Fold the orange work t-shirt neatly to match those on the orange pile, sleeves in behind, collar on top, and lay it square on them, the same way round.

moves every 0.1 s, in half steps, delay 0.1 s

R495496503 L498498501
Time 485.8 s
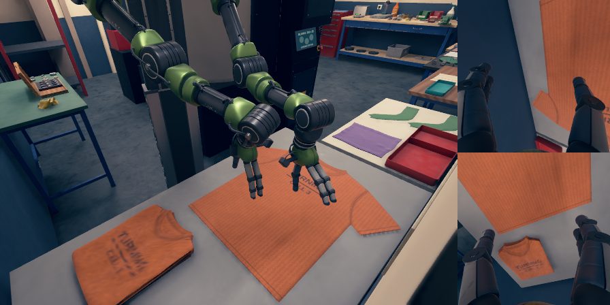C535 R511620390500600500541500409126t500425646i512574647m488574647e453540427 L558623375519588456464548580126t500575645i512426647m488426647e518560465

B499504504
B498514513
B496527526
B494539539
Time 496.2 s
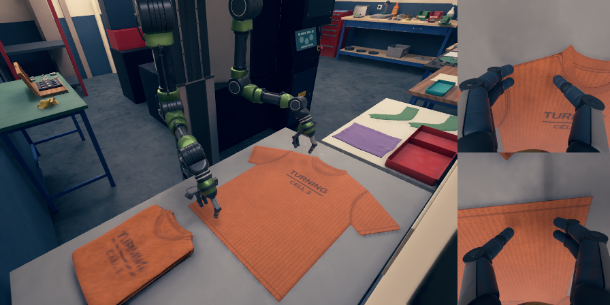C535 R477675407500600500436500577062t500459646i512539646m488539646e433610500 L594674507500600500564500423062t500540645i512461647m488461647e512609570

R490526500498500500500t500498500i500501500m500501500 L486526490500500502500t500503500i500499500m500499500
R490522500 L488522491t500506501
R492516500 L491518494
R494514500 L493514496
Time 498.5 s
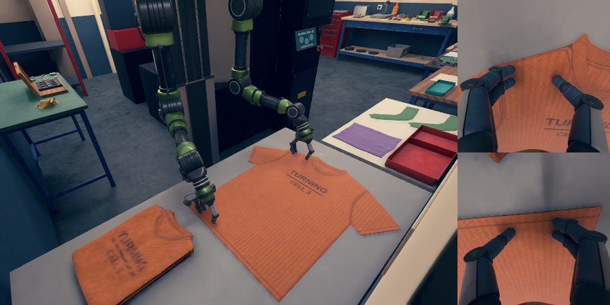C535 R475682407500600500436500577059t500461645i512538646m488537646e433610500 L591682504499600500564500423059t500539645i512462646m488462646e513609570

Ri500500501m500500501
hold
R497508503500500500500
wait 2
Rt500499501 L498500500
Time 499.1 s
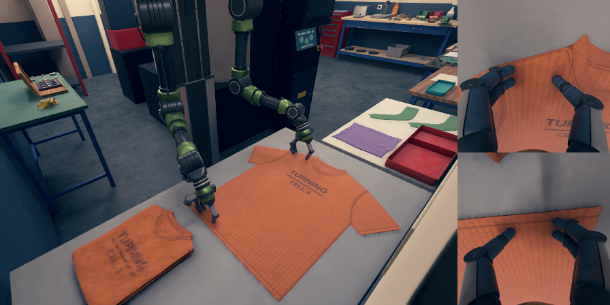C535 R475682407500600500436500577059t500461645i512538646m488538646e433610499 L591682504499600500564500423059t500539645i512462646m488462646e513609570

R497506503 L498502500
L498504500
hold
hold
R500506502 L498504501m500500501
hold
Lm500501501
Ri500501500 Li500500501
Rt500499499m500501500
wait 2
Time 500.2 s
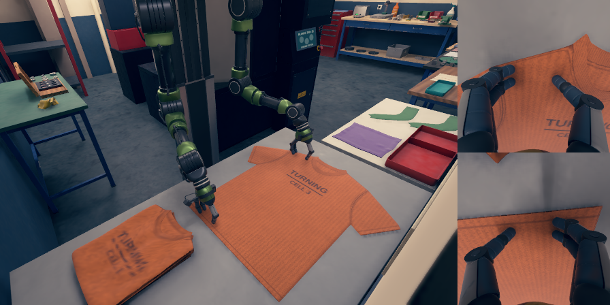C535 R475682407500600500436500577059t500461645i512538646m488538646e433610499 L591682504499600500564500423059t500539645i512462647m488462647e514609570

Rt500505500i500495500m500495500 Lt500495500i500505500m500505500
hold
Lt500495500i500505500m500505500
Rt500505500i500495500m500495500 Lt500495500i500505500m500505500
Rt500505500i500495500m500495500 Lt500495500i500506500m500505500
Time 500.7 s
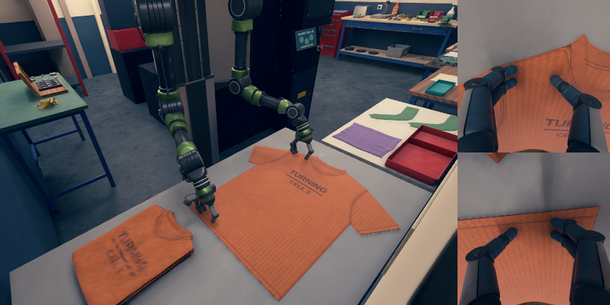C535 R475682407500600500436500577053t500465645i512535646m488535646e433610499 L591682504499600500564500423052t500535645i512466647m488466647e514609570

Rt500505500i500495500m500495500 Lt500495500m500505500
R497508503t500505500i500495500m500495500 L500506502t500495500i500506500m500505500
R497506503t500505500i500496500 Lt500495500i500506500m500505500
Rt500505500i500496500m500496500 Lt500495500i500506500m500505500
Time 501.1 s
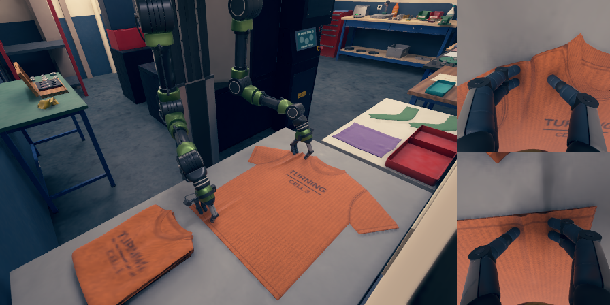C535 R475682407500600500436500577043t500470645i512530646m488530646e433610499 L591682504500600500564500423042t500530645i512471647m488470647e514609570

Rt500505500i500496500m500496500 L498504501t500495500i500506500m500505500
Rt500505500i500496500m500496500 Lt500495500i500506500m500505500
Rt500504500i500496500m500496500 Lt500495500i500506500m500505500
Rt500504500i500496500m500496500 L498506501t500495500i500506500m500505500
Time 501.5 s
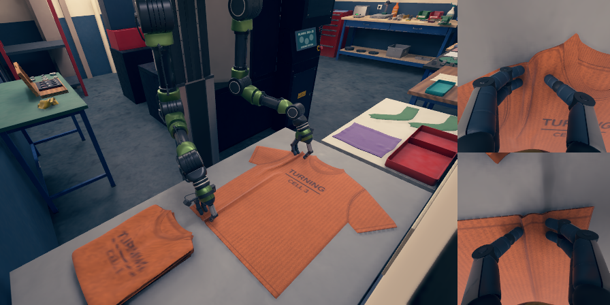C535 R475682407500600500436500577034t500475645i512526646m488526646e433610499 L591682504500600500564500423031t500525645i512478647m488476646e514609570

Rt500504500i500496500m500496500 Lt500495500i500506500m500505500
Rt500504501i500496501m500496501 Lt500495500i500506500m500504500
R499508504t500504501i500496501m500496501 Lt500495500i500505500m500504500
Rt500505500i500496500m500496500 Lt500495500i500505500m500504500
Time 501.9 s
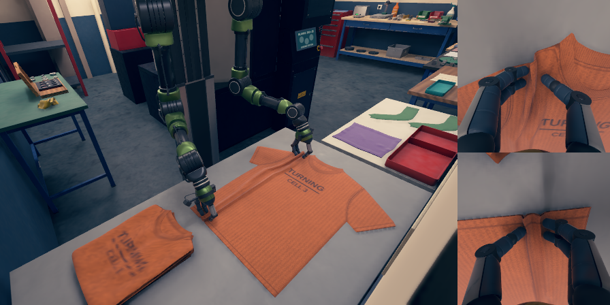C535 R475682407500600500436501577026t500479645i512522646m488522646e433610499 L591682504500600500564500423020t500520645i512485647m488481646e514609570

R499508504t500506500i500495500m500495500 L500504502t500495500i500505500m500504500
Rt500506500i500495500m500495500 Lt500495500i500505500m500504500
R497506503t500506500i500495500m500495500 L498506501t500495500i500505500m500504500
Rt500506500i500495500m500495500 L498506501t500495500i500506500m500504500
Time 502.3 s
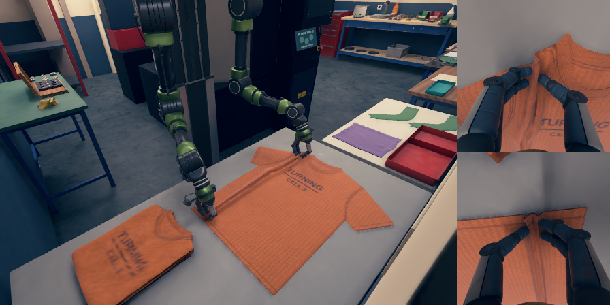C535 R475682407500600499436501577016t500484646i512517646m488517646e433610499 L591682504500600500564500423009t500514645i512490647m488486646e514609570

Rt500506499i500496500m500495500 Lt500495500i500506500m500504500
Rt500506499i500496500m500495500 Lt500499500i500506499m500504500
Rt500506499i500496500m500495500 L497506503i500507499m500505500
Rt500501500i500496500m500495500 Li500502499m500506500
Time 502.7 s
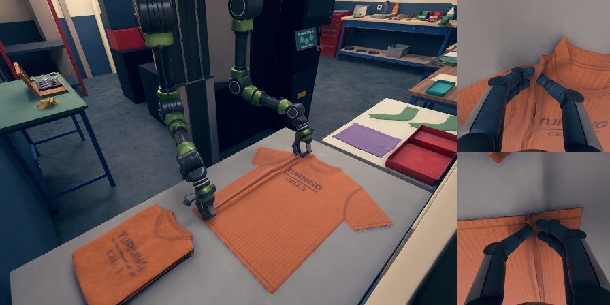C535 R475682407500600499436501577005t500490646i512512646m488512646e433610499 L591682504500600500564500423004t500512646i512494648m488489647e514609570

R499508504i500495500m500495500 L498504501t500500499
Ri500495500m500495500 Lm500507499
R500508502i500494500m500494500 Lm500507499
Ri500494500m500494500 Lt500499500
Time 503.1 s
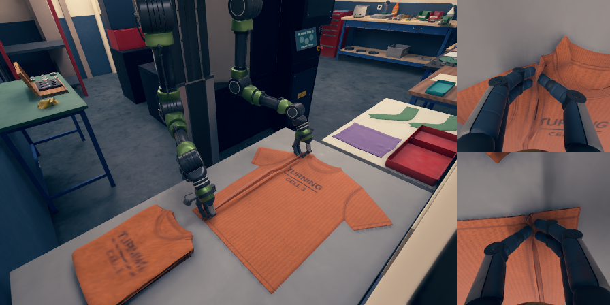C535 R475682407500600499436501577003t500489646i512509647m488508647e433610500 L591682504500600500564500423003t500514646i512495647m488493647e513609570

Rt500501499i500493499m500499499 L500506500t500494498i500505498m500505498
R498506501t500509496i500494497m500494497 Lt500482492i500514493m500513493
Rt500521490i500486493m500485493 Lt500472484i500522487m500521487
Rt500530483i500478488m500477488 L500504502t500470482i500524486m500524486
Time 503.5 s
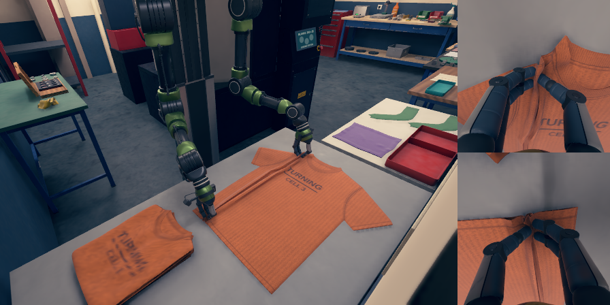C535 R475682407500600500436500577000t500489646i512506647m488506647e433610499 L591682504500600500564500423001t500513645i512496646m488495647e514609570

R500506502t500531481i500477487m500476487
hold
L498504501
hold
R499508504 L498506501
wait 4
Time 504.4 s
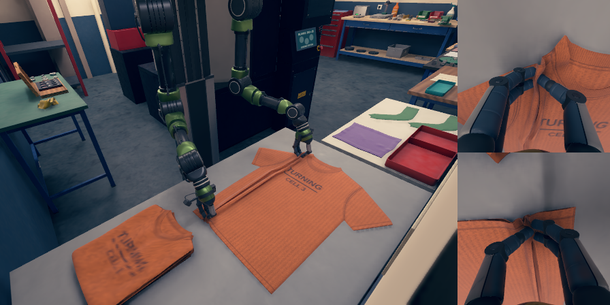C535 R475682407500600499436501577000t500491645i512505646m488505646e433610499 L591682504500600500564500423000t500513644i512496646m488495646e514609570

hold
hold
L498504501
hold
hold
hold
L498506501
R497506503
hold
hold
R500508502
L497504503
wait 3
R498498501 L500494502
R498488500 L501484502502500500500
R499474498 L504468499
R501460494 L507456496
